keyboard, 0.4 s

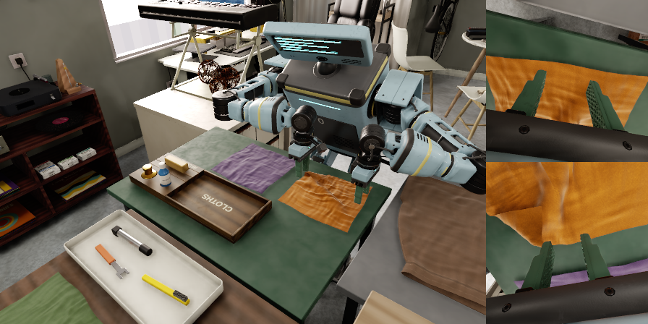R 176 691 960, 2 100 -1, -65 0 -76, 34. L 347 698 822, 0 100 0, -64 0 -77, 52. Base. Camera 755, -3 55 83, 100 6 0

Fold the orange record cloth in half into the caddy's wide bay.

R> a1 f4 L> d1 f1 s1
